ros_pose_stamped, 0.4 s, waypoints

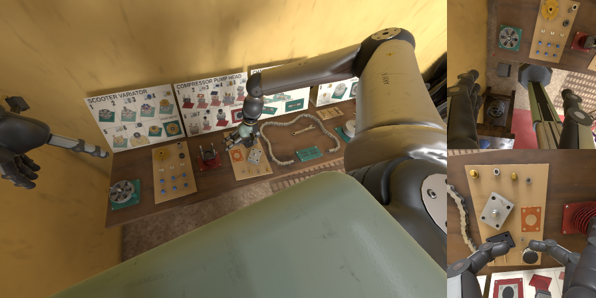R 476 -293 131, -1 2 -100, 13 99 2, 27, tips 0 -27 128, 23 103 129, 0 18 131, -23 103 129. L 415 250 421, 0 0 -100, 0 -100 0, 126, tips 0 76 145, 23 -74 147, 0 -74 147, -23 -74 147. Base. Head -23 57. Camera 119 -27 739, 50 -21 -84, -39 -92 0
right_pose: {position: {x: 0.4765, y: -0.2927, z: 0.1309}, orientation: {x: -0.066, y: -0.998, z: -0.009, w: 0.005}}
right_gripper: {position: 0.0267}
right_thumb: {thumb_x: 0.0000, thumb_y: -0.0266, thumb_z: 0.1283}
right_index: {index_x: 0.0230, index_y: 0.1031, index_z: 0.1288}
right_middle: {middle_x: 0.0000, middle_y: 0.0178, middle_z: 0.1306}
right_ring: {ring_x: -0.0230, ring_y: 0.1031, ring_z: 0.1288}
left_pose: {position: {x: 0.4147, y: 0.2497, z: 0.4213}, orientation: {x: 1.000, y: 0.000, z: -0.002, w: 0.001}}
left_gripper: {position: 0.1261}
left_thumb: {thumb_x: 0.0000, thumb_y: 0.0757, thumb_z: 0.1449}
left_index: {index_x: 0.0230, index_y: -0.0740, index_z: 0.1466}
left_middle: {middle_x: 0.0000, middle_y: -0.0740, middle_z: 0.1466}
left_ring: {ring_x: -0.0230, ring_y: -0.0740, ring_z: 0.1466}
base: {forward: 0.0000, left: 0.0000, turn_left: 0.000}
head: {pan: -0.399, tilt: 0.992}

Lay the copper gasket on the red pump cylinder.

right_pose: {position: {x: 0.4845, y: -0.2877, z: 0.0432}, orientation: {x: -0.052, y: -0.999, z: -0.012, w: 0.006}}
right_gripper: {position: 0.0172}
right_thumb: {thumb_x: 0.0000, thumb_y: -0.0209, thumb_z: 0.1280}
right_index: {index_x: 0.0230, index_y: 0.1032, index_z: 0.1290}
right_middle: {middle_x: 0.0000, middle_y: 0.0136, middle_z: 0.1295}
right_ring: {ring_x: -0.0230, ring_y: 0.1032, ring_z: 0.1290}
left_pose: {position: {x: 0.4149, y: 0.2492, z: 0.4215}, orientation: {x: 1.000, y: 0.000, z: -0.003, w: 0.001}}
base: {forward: 0.0000, left: -0.0001, turn_left: 0.000}
